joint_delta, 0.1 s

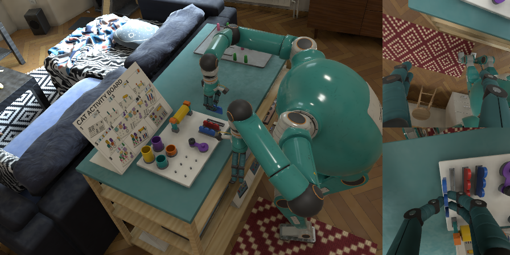R joints 125 39 -65 101 100 -100 17, 442 28 904, 1 1 -100, 28 96 1, 2, tips 0 -10 145, 12 9 147, -12 9 146. L joints 135 132 -60 135 -47 114 -47, 241 378 1007, 0 0 -100, 0 -100 0, 126, tips 0 75 145, 12 -74 147, -12 -74 147. Torso joints 328. Base. Camera 75 1052 1923, 30 -62 -72, -94 -29 -14

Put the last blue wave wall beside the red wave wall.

R486468487494474520491498t500515493i500487495m500490496 B500500500
